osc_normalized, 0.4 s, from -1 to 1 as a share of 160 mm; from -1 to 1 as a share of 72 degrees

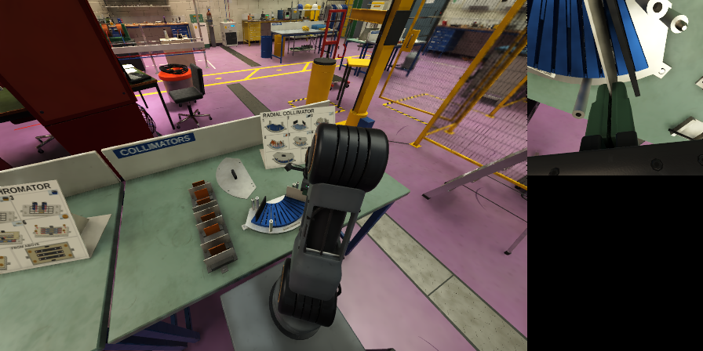R 353 -246 104, 0 -1 -100, 65 -76 1, 1. Base. Camera 13 130 675, 63 -32 -71, -45 -89 0

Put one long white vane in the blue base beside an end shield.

[0.000, -0.001, -0.036, 0.009, 0.003, 0.000, 1.00, 0.000, 0.000, 0.000]
